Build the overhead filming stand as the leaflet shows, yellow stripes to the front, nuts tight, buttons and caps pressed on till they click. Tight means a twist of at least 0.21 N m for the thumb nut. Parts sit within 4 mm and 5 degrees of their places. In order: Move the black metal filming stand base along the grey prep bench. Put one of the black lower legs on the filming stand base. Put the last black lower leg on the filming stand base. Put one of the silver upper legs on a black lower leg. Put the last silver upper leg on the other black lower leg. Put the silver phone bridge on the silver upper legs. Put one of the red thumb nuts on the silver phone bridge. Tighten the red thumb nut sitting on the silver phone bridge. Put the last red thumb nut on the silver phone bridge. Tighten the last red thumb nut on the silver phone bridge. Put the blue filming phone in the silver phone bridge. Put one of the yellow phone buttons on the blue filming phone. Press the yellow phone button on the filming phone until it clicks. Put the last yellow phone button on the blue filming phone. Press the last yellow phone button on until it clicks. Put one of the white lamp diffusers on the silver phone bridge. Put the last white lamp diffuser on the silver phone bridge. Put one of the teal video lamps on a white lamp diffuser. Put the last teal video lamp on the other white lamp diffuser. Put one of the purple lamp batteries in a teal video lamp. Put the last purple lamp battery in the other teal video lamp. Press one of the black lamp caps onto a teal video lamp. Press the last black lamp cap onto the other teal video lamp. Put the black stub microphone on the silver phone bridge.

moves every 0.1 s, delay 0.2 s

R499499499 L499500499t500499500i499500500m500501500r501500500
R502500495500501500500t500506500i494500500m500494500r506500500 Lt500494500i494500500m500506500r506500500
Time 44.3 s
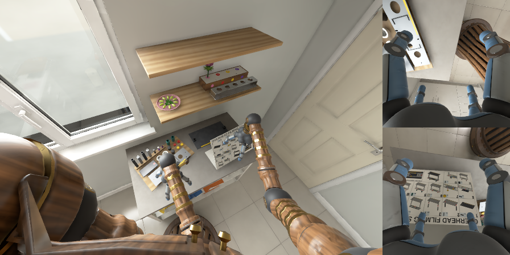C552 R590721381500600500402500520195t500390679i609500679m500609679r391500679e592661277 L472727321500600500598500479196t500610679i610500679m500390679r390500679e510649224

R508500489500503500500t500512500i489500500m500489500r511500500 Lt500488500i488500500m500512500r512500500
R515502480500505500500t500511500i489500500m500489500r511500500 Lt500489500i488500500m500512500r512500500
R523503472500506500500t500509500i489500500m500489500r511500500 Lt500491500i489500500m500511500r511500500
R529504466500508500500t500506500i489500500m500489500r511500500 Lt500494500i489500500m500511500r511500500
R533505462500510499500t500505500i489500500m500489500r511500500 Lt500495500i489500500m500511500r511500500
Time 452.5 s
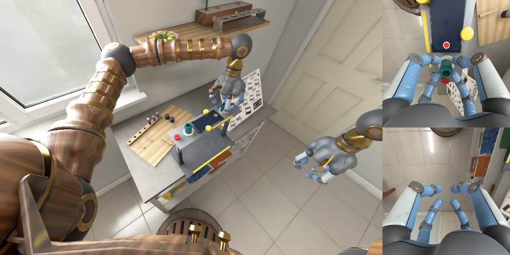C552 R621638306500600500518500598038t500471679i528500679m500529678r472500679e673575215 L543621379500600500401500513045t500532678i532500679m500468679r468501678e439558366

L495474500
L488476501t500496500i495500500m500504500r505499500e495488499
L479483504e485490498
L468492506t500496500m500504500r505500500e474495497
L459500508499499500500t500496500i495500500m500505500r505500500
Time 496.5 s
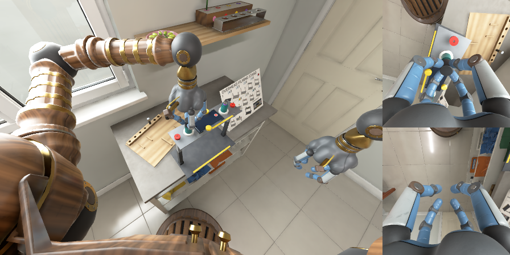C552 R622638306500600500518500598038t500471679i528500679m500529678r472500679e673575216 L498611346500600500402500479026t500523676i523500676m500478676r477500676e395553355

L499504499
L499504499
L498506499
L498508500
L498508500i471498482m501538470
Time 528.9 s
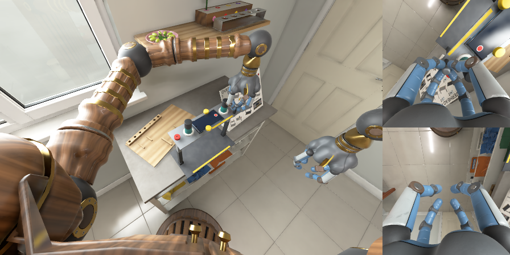C552 R621638306500600500518500598038t500471679i528500679m500529678r472500679e673575216 L557619376500600500416500446015t500517676i517501676m500483676r483500676e453557366

L498499500
hold
hold
hold
hold
hold
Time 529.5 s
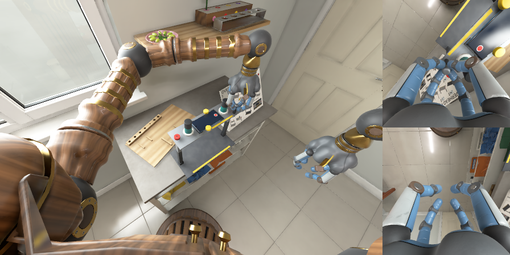C552 R621638306500600500518500598038t500471679i528500679m500529678r472500679e673575216 L557619376500600500416500446015t500517676i517501676m500483676r483500676e453557366

Lt500485491i475499483m499523485r525501483
Lt500496498i492500496m500507496r508500496
Lt500501500i501500500m500499500r499500500
Lt500501500i501500500m500499500r499500500
Lt500501500i501500500m500499500r499500500
Lt500502499i502500499m500498499r498500499
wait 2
Li501500500m500499500r499500500
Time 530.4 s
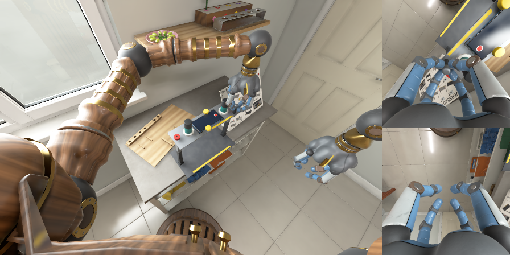C552 R621638306500600500518500598038t500471679i528500679m500529678r472500679e673575216 L557619377500600500416500446021t500521676i520501676m500480676r480500676e453557366

Lt500503502i503499502m500497502r496500502
Lt500504502i504499502m500495502r495500502
Lt500504502i504499502m500495502r495500502
L499498499i503500502m500496502
L499491499t500502501r498500501
L498484498
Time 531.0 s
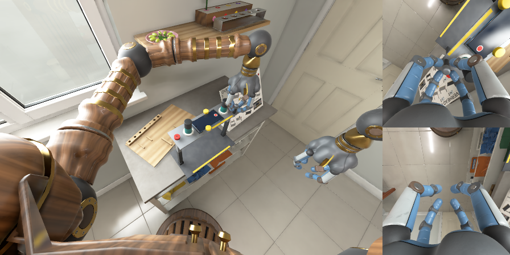C552 R621638306500600500518500598038t500471679i528500679m500529678r472500679e673575216 L557619376500600500416500446031t500525678i525500678m500475677r475500678e453557366

L498479497
L499477494
L499479486
L500483478e504490499
L501485467e505488498
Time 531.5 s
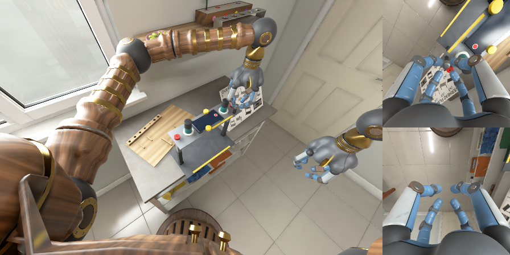C552 R621638306500600500518500598038t500471679i528500679m500529678r472500679e673575215 L557609375500600500416500446034t500527679i526500679m500473679r474500678e453553366

L501485458
L501485455
L501484455
L501485454e512489497
L502486456
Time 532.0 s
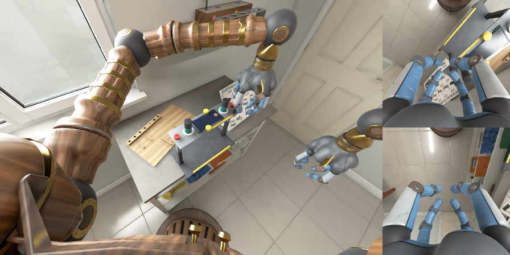C552 R621637306500600500518500598038t500471679i528500679m500529678r472500679e673575216 L558601355500600501416501446034t500527679i526500679m500473679r474500678e455547365

L501487463
L500490470
L500493480
L499496488
hold
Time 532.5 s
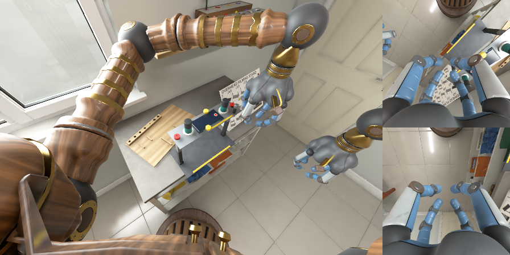C552 R621637306500600500518500598038t500471679i528500679m500529678r472500679e673575216 L559595336500600501416500446034t500527679i526500679m500473679r474500678e460542364

hold
L499499499
hold
hold
hold
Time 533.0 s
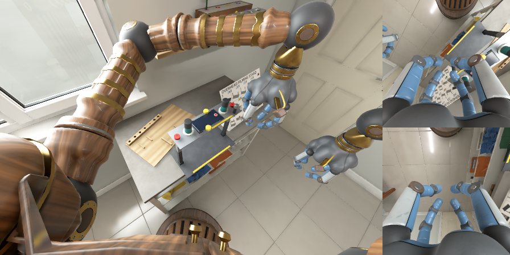C552 R621637306500600500518500598038t500471679i528500679m500529678r472500679e673575216 L559594334500600500416500446034t500527679i526500679m500473679r474500678e461542363

hold
hold
hold
hold
hold
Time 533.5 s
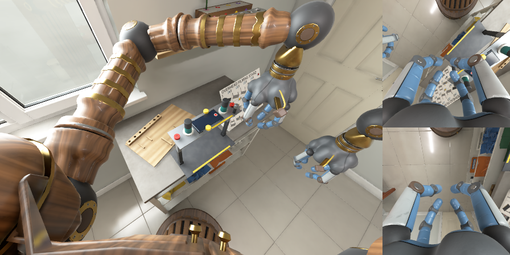C552 R621637306500600500518500598038t500471679i528500679m500529678r472500679e673575216 L559594334500600500416500446034t500527679i526500679m500473679r474500678e461542364

done
